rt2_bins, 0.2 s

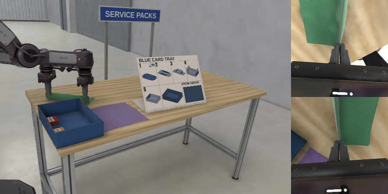R 555 -64 43, -1 0 -100, 64 77 0, 2. L 394 70 43, 0 0 -100, -64 -77 0, 2. Base. Camera 145 -1212 533, 54 76 -37, 83 -56 7

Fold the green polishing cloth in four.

0 123 122 121 128 128 128 255 123 122 121 128 128 128 252 128 128 128
